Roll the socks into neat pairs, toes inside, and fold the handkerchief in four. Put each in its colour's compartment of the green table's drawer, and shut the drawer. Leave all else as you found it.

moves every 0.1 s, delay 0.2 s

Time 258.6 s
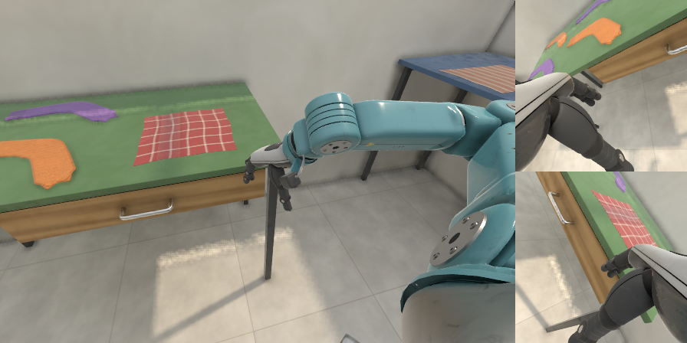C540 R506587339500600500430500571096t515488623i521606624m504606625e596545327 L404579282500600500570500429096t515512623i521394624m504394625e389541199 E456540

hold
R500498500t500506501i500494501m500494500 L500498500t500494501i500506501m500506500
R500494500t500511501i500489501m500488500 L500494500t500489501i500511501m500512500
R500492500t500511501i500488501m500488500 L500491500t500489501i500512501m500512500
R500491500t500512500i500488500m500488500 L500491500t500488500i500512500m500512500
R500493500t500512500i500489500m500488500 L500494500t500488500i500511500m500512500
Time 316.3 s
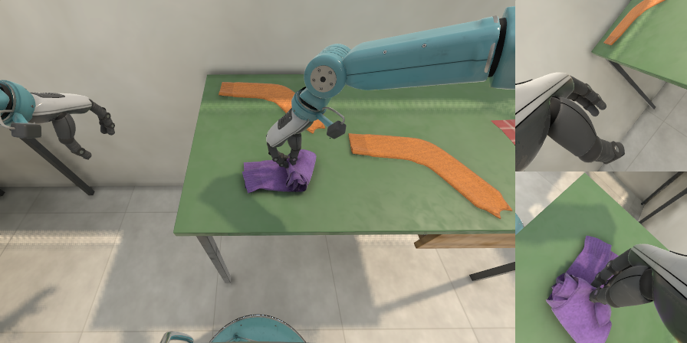C554 R520605336536593497407536509000t516547624i523561625m504559624e581525304 L416587334500600500476500403056t515489624i521418625m504418625e369547251 E500554

R491509501500493494500
hold
R500501501501500500500
hold
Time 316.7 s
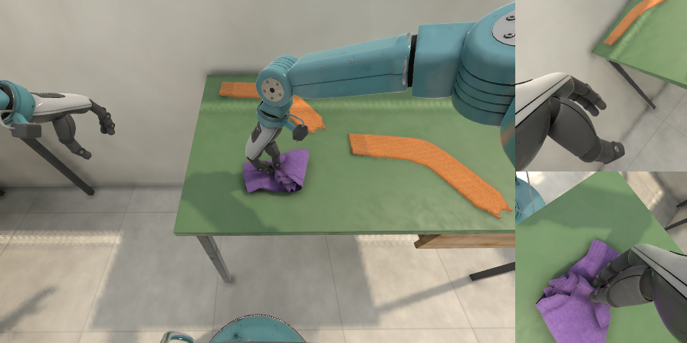C554 R512611337550587503414550493000t516547624i523561625m504559624e566530307 L416587334500600500476500403056t515489624i521418625m504418625e369547251 E500554

R500500500
hold
Rt502522489i498485494m501496498
R501499500t500505497i498495498m501503500
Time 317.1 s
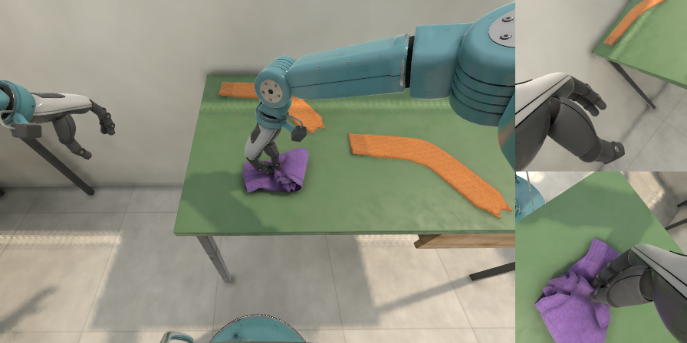C554 R512611337550587504414550493000t516547624i523561625m504559624e565530307 L416587334500600500476500403056t515489624i521418625m504418625e369547251 E500554

R501498500t499482500i498509499m500513501
R500498500t500473500i499516500m500517501
Rt500469500i500518500m500515501
Rt500481500i500510501
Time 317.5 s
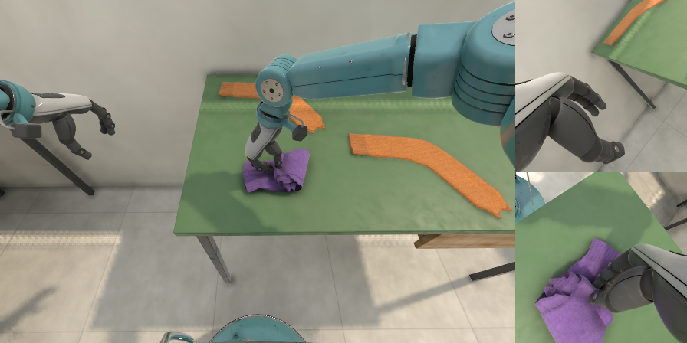C554 R512611337550587504414550493010t515540624i521564625m504566625e566530307 L416587334500600500476500403056t515489624i521418625m504418625e369547251 E500554

R500499500t500492500i500503500m500502500
Rt500499500
R499497500i500499500
R498492500
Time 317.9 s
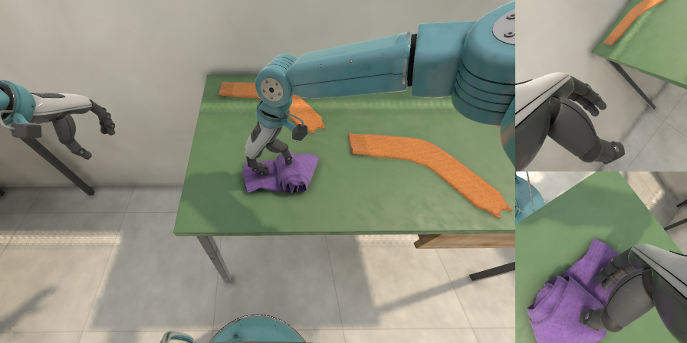C554 R512611337550587504414550493046t515516624i521578625m504577625e566530307 L416587334500600500476500403056t515489624i521418625m504418625e369547251 E500554

R499488500500500501500
R502485499500501504500
R507486499500503509500
R514489498501505516500
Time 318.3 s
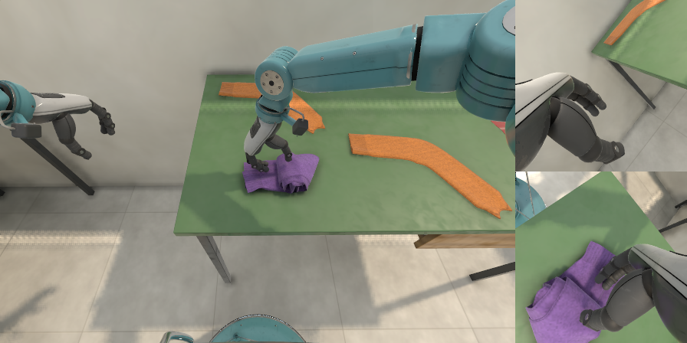C554 R512607337549587504413549493045t515517624i521577625m504577625e566528307 L416587334500600500476500403056t515489624i521418625m504418625e369547251 E500554

R521494498501506522500
R526498497501507526500e565514480
R529501497501508528500e565522473
R528501496500508528500e561529467
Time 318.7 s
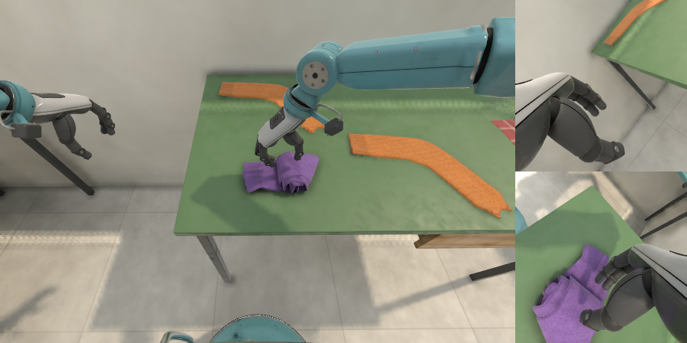C554 R518603336525597502403525501045t515517624i521577625m504577625e583528304 L416587334500600500476500403056t515489624i521418625m504418625e369547251 E500554

R527502496500507527500e551533465
R523502497501506523500
R518502499501505516500
R509501499500502508500
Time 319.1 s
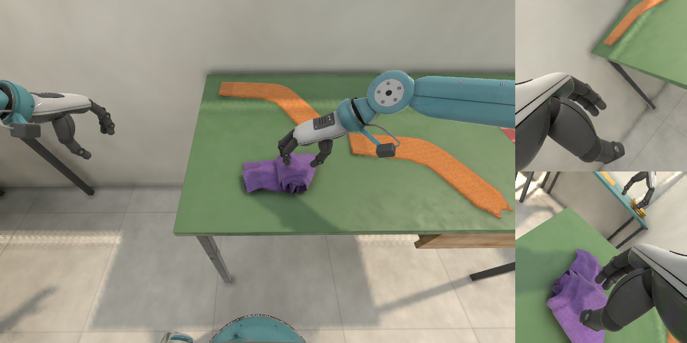C554 R528604334486599503402486511045t515517624i521577625m504577625e608539291 L416587334500600500476500403056t515489624i521418625m504418625e369547251 E500554

hold
R499501500500500500500
hold
R500500500
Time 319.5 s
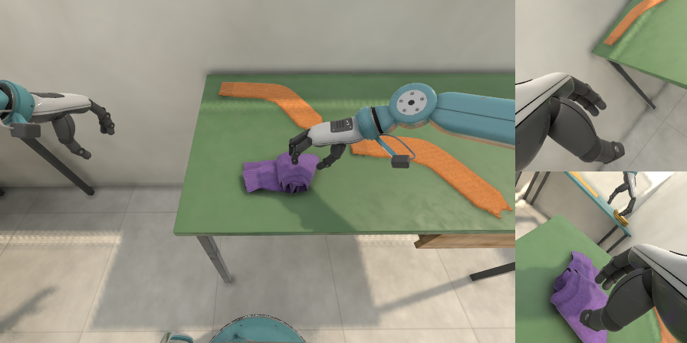C554 R531604334475597504404475514045t515517624i521577625m504577625e615545284 L416587334500600500476500403056t515489624i521418625m504418625e369547251 E500554

R501502501500502500500t500504500i500496500m500496500
R504509504500506500500t500505500i500495500m500495500
R507516507500510500500i500495500
R510521510500513500500t500504500i500495500m500495500
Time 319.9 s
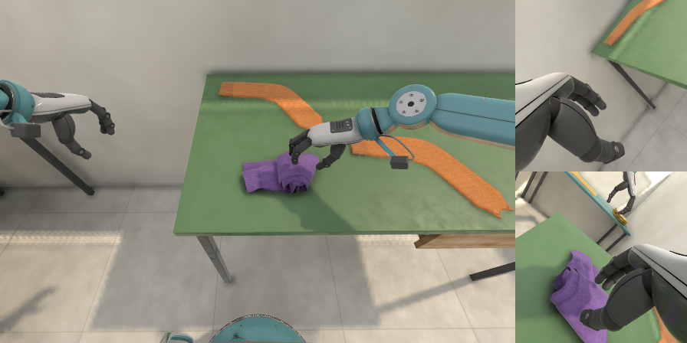C554 R531605335475597505405475516042t515518624i521575625m504575625e615545284 L416587334500600500476500403056t515489624i521418625m504418625e369547251 E500554

R510523510500514500500t500504500i500495500m500495500
R509521509500513500500i500495500m500495500
R507515507500511500500t500504500i500495500m500495500
R504508504t500504500i500495500m500495500
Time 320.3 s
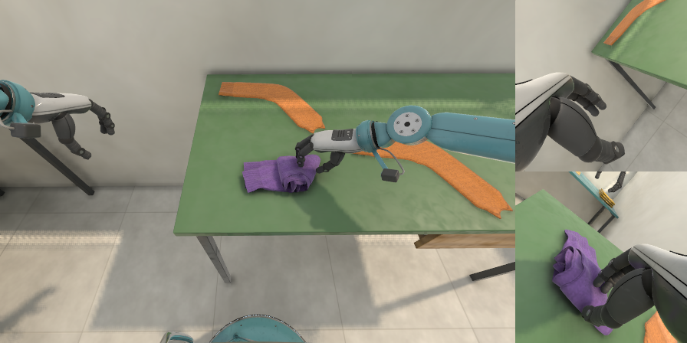C554 R535613339477597509409475534031t515523624i521569625m504569625e616547282 L416587334500600500476500403056t515489624i521418625m504418625e369547251 E500554

R502504501i500495500m500495500
Rt499503500i500495500m500495500
Rt498503500i500494500m500495500
Rt498503500i500494500m500495500
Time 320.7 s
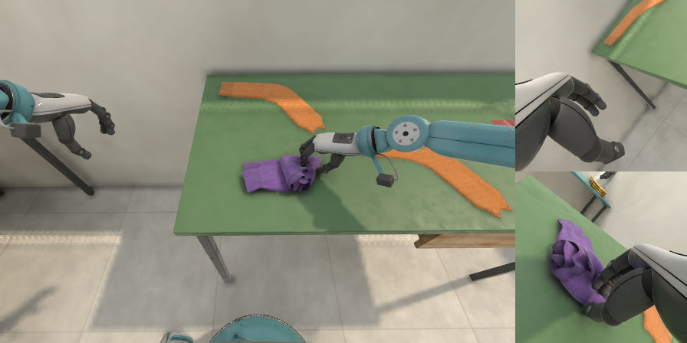C554 R536616340477597510412475541021t517528624i521563626m504563625e616547282 L416587334500600500476500403056t515489624i521418625m504418625e369547251 E500554

Rt498504501i500493500m500495500
Rt499504500i500493499m500495499
Rt499505500i500492499m500494500
Rt499506500i500492499m500494500
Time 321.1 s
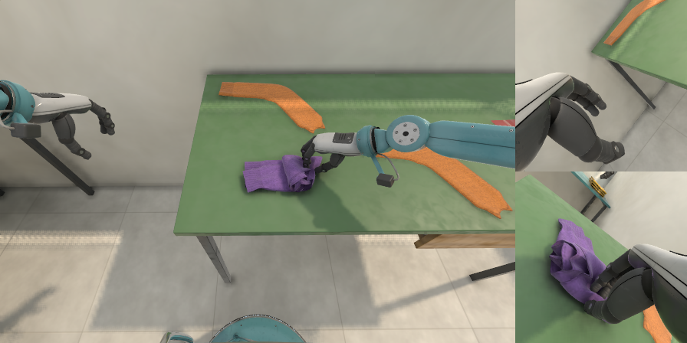C554 R536616341477597510412475541013t516531625i521558626m504558626e617547282 L416587334500600500476500403056t515489624i521418625m504418625e369547251 E500554

Rt499506500i500493499m500495500
Rt500507499i500498499m500493499
Rt500504499m500493499
Rt500507498i499494498m500497498
